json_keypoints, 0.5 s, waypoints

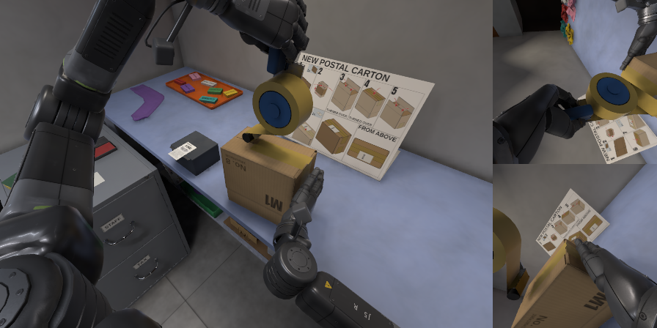R 453 214 946, 50 86 -8, 85 -51 -16, 29, tips 56 104 74, 27 143 97, 4 153 102, -18 145 97, -41 125 83. L 485 251 1219, 79 11 -60, -7 99 9, 13, tips 20 -32 124, 23 -63 126, 5 -57 124, -11 -51 120, -26 -57 108. Base. Head 35 40. Camera 95 51 1358, 59 43 -68, 57 -82 -4
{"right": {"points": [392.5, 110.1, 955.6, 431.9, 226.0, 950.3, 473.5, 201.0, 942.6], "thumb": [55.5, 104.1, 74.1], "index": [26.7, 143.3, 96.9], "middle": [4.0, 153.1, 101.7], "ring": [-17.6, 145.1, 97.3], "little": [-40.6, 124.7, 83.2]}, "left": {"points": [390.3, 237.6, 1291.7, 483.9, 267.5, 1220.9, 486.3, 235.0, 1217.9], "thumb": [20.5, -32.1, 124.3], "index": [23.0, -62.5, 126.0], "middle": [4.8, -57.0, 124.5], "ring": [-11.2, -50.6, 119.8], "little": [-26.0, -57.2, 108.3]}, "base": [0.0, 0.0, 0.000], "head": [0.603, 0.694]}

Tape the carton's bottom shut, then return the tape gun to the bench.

{"right": {"points": [392.2, 110.4, 955.8, 431.6, 226.2, 950.4, 473.2, 201.3, 942.7], "thumb": [55.6, 104.1, 74.0], "index": [26.7, 143.4, 96.9], "middle": [4.0, 153.2, 101.5], "ring": [-17.3, 144.2, 98.1], "little": [-40.6, 125.2, 82.1]}, "left": {"points": [390.8, 198.4, 1273.5, 484.5, 225.7, 1203.0, 486.5, 205.9, 1200.8], "thumb": [21.3, -74.5, 100.5], "index": [19.4, -33.9, 112.8], "middle": [5.3, -47.6, 119.2], "ring": [-11.0, -49.1, 119.2], "little": [-25.1, -57.0, 108.2]}, "head": [0.601, 0.693]}
